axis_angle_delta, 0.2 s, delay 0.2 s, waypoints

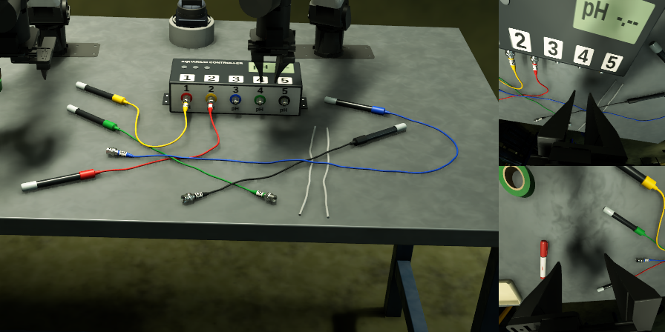R 399 -296 965, -3 -2 -100, -2 100 -1, 75. L 382 136 951, 13 -1 -99, 3 100 -1, 23. Camera 1724 -7 1629, -84 7 -54, 6 100 4

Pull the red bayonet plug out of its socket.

left position: -0.5 -6.7 -1.9
